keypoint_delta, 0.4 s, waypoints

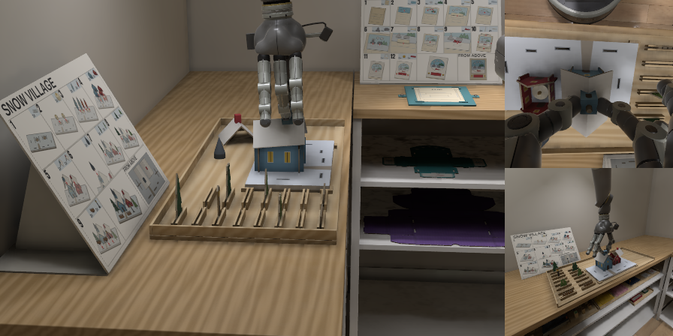R 59 385 1582, 8 99 -7, -13 -6 -99, 15, tips 0 -21 175, 30 95 176, 0 18 177, -30 102 174. Base. Camera 531, -1 31 95, 100 2 0

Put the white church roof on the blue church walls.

R513510498481499487485501517t500527487m500459476r500506496 B500500500
